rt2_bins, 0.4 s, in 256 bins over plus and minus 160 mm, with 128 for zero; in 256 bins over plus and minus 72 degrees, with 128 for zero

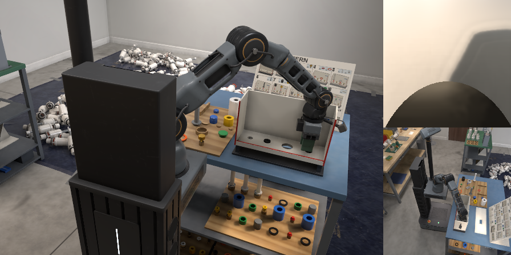R 380 -414 80, -1 0 -100, -99 -14 1, 34. Base. Camera -730 -365 701, 83 29 -48, 35 -94 3

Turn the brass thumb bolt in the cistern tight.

0 122 125 128 129 128 212 164 128 128 128
